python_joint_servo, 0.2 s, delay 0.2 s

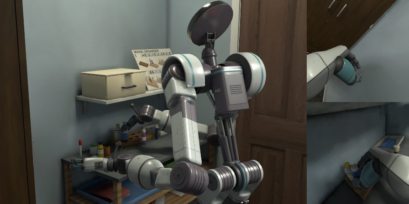R joints 51 8 -56 102 -15 -79 115, 728 176 120, 48 55 -69, 76 -65 2, 34, tips 21 29 153, 30 83 154, 6 83 155. L joints -28 15 22 126 -62 -51 172, 333 613 98, 91 38 -18, 37 -93 -9, 22, tips 21 -37 154, 30 -80 155, 6 -79 155. Torso joints 510. Base. Camera -1296 1068 718, 86 -47 -19, -48 -88 0
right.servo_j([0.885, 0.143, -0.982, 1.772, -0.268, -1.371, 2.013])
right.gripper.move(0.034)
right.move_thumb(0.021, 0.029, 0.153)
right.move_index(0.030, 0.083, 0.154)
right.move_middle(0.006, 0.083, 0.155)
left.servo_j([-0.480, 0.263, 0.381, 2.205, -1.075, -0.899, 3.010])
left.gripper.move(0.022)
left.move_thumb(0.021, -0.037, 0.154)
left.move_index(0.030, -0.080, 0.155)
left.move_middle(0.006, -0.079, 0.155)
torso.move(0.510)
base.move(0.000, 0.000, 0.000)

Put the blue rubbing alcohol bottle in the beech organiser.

right.servo_j([0.931, 0.264, -0.942, 1.762, -0.077, -1.195, 1.905])
right.gripper.move(0.019)
right.move_thumb(0.022, 0.043, 0.151)
right.move_index(0.030, 0.075, 0.152)
right.move_middle(0.006, 0.079, 0.153)
left.servo_j([-0.480, 0.262, 0.380, 2.204, -1.077, -0.900, 3.009])
left.move_thumb(0.022, -0.037, 0.154)
left.move_index(0.030, -0.079, 0.155)
left.move_middle(0.006, -0.078, 0.155)
